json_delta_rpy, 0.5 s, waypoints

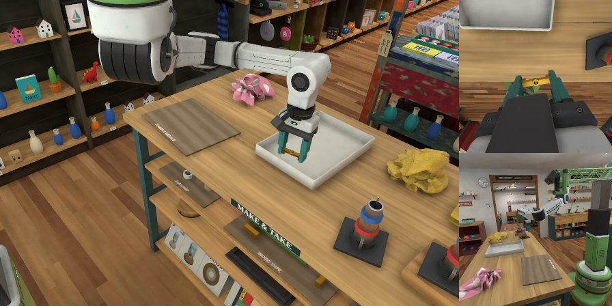R 696 -101 166, 0 0 -100, 33 -94 -1, 53. Base. Camera 86 -628 757, 48 63 -61, 82 -58 4

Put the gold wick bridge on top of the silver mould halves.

{"arm": {"position": {"x": 41.0, "y": -192.3, "z": 36.9}, "rotation": {"roll": -0.6, "pitch": -0.5, "yaw": 5.6}, "grip": 0.51}}
